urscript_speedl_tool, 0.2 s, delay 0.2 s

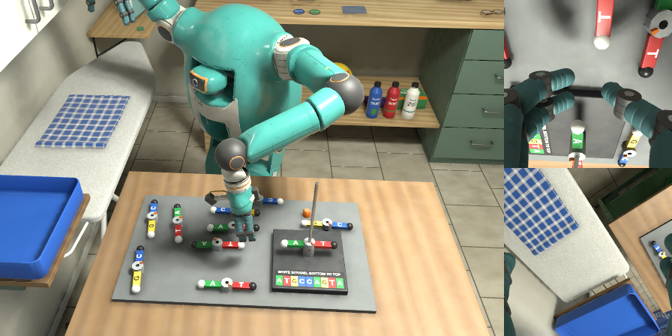R -389 490 1256, 0 100 0, 83 0 -56, 126, tips 0 -75 146, 12 74 147, -12 74 147. L -4 851 786, 16 99 -2, 4 1 100, 23, tips 0 21 145, 12 -20 147, -12 -19 146. Base. Camera 949, 0 64 77, 100 0 0

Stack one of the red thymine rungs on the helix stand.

speedl(in_tool([0.000, 0.000, 0.000, 0.00, 0.00, 0.00]), a=5) # right
rq_move(0) # right
set_thumb([0.000, 0.000, 0.000]) # right
set_index([0.000, 0.000, 0.000]) # right
set_middle([0.000, 0.000, 0.000]) # right
speedl(in_tool([0.194, 0.022, 0.016, -0.01, -0.04, -0.04]), a=5) # left
rq_move(208) # left
set_thumb([0.000, 0.000, 0.000]) # left
set_index([0.000, 0.000, 0.000]) # left
set_middle([0.000, 0.000, 0.000]) # left
set_base([0.000, 0.000, 0.00])
